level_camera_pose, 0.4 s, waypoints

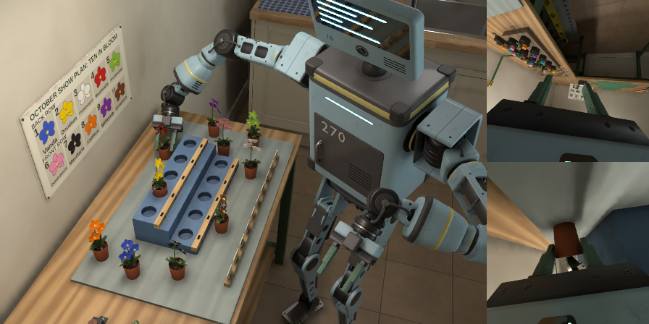R -271 1249 1477, -11 59 -80, 99 2 -12, 47. L 232 989 711, -52 66 -54, 72 0 -69, 59. Base. Camera 2124, 1 66 75, 100 -2 0
R432812619489559420599502488047 L558747428448566446572500431059 B500500500

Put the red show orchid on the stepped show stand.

R441785605468557424592502462045
